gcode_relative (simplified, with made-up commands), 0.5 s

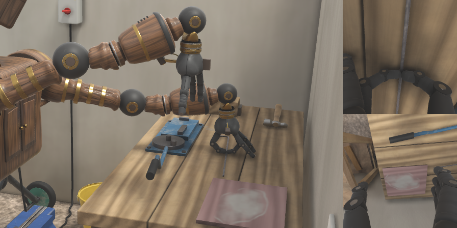R 666 22 309, 0 0 -100, 0 100 0, 126, tips 0 -75 145, 23 74 147, 0 74 147, -23 74 147. L 741 462 0, 8 1 -100, -99 -9 -8, 0, tips 0 12 128, 23 -96 135, 0 -6 130, -23 -98 133. Camera 945 -1423 728, -21 93 -30, 97 23 4

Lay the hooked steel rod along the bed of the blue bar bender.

T2 G91 G1 X0.3 Y0.1 Z27.2
T2 M100 (thumb) 0.0 -3.2 -0.8
T2 M100 (index) 0.0 2.4 3.6
T2 M100 (middle) 0.0 2.8 -0.5
T2 M100 (ring) 0.0 5.1 3.7
